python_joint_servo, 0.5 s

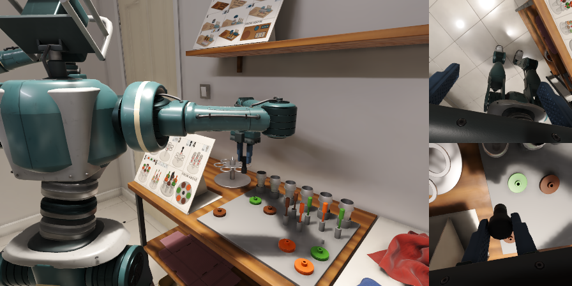R joints 101 93 -103 109 -91 90 -125, 345 -472 185, -2 0 -100, -62 -78 1, 30. L joints 124 49 -86 122 125 -102 78, 309 170 389, 0 0 -100, 0 -100 0, 110. Torso joints 466. Base. Camera -552 -432 511, 96 8 -28, 8 -100 -1
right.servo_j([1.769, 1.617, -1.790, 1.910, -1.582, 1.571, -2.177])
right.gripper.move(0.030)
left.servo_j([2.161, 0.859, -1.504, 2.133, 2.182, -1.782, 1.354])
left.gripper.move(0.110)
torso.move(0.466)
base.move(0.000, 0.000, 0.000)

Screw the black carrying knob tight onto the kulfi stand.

right.servo_j([1.779, 1.195, -1.828, 1.518, -1.491, 1.520, -2.451])
right.gripper.move(0.000)
left.servo_j([2.160, 0.860, -1.504, 2.134, 2.182, -1.782, 1.354])
